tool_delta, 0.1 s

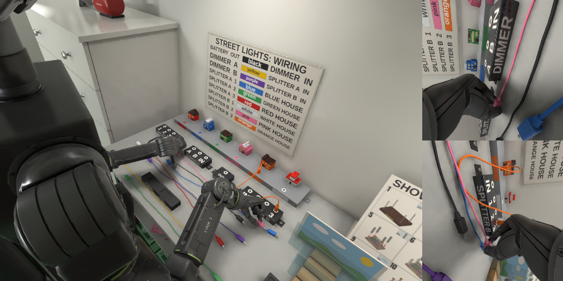R 184 662 426, 48 75 -46, 69 0 72, 2, tips 12 29 105, 13 48 106, 6 38 52, -8 35 47, -18 35 43. L -132 687 795, -41 76 50, -75 3 -66, 5, tips 13 -27 105, 13 -53 105, 6 -37 62, -8 -34 56, -18 -33 50. Base. Camera 701, 3 62 79, 100 -5 0

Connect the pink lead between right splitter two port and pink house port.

R500500500500500500498t502512496i502487495m500500500r500499501l500500500 L500500500498500502495t500494499i500505500m500500500r500500500l500500500 B500500500
